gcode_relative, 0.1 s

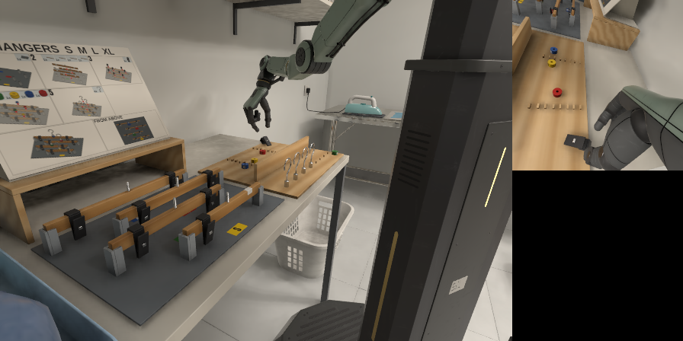R 687 44 90, -12 -27 -96, -8 96 -26, 19, tips 19 29 149, 20 83 150, 8 52 90, -13 48 80. Base. Camera -430 551 346, 86 -37 -36, -39 -92 2

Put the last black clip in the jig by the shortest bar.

G91 G1 X0.0 Y0.0 Z0.0 A0.0 B0.0 C0.0 S19.6
